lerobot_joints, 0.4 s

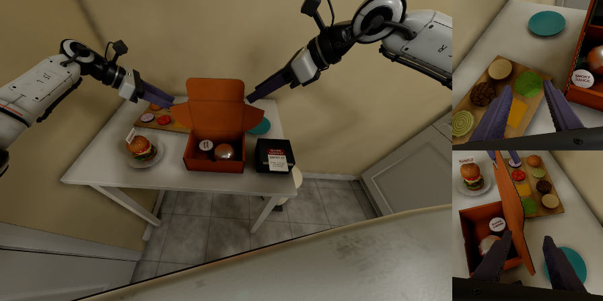R joints 93 68 -78 112 -82 59 -1, 524 -196 1109, 46 51 -72, 72 -69 -2, 51. L joints 81 22 -69 45 -69 72 -62, 666 71 1021, 14 -70 -70, -98 -20 0, 50. Torso joints 392. Base. Head -13 52. Camera 143 -17 1354, 61 -14 -78, -22 -97 0
{"right_j1.pos": 92.7, "right_j2.pos": 67.8, "right_j3.pos": -78.1, "right_j4.pos": 112.2, "right_j5.pos": -81.6, "right_j6.pos": 59.4, "right_j7.pos": -1.0, "right_grip.pos": 40, "left_j1.pos": 81.1, "left_j2.pos": 21.6, "left_j3.pos": -69.4, "left_j4.pos": 44.7, "left_j5.pos": -69.0, "left_j6.pos": 72.4, "left_j7.pos": -62.1, "left_grip.pos": 39, "t1.pos": 392.0, "forward.pos": 0.0, "left.pos": 0.0, "turn_left.pos": 0.0, "pan.pos": -12.9, "tilt.pos": 51.6}

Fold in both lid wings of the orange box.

{"right_j1.pos": 88.2, "right_j2.pos": 65.0, "right_j3.pos": -74.9, "right_j4.pos": 98.8, "right_j5.pos": -65.3, "right_j6.pos": 65.2, "right_j7.pos": -32.5, "right_grip.pos": 40, "left_j1.pos": 81.0, "left_j2.pos": 21.6, "left_j3.pos": -69.4, "left_j4.pos": 44.7, "left_j5.pos": -69.1, "left_j6.pos": 72.3, "left_j7.pos": -62.2, "left_grip.pos": 39, "t1.pos": 393.5, "forward.pos": -0.1, "left.pos": 0.0, "turn_left.pos": 0.0, "pan.pos": -12.8, "tilt.pos": 51.7}
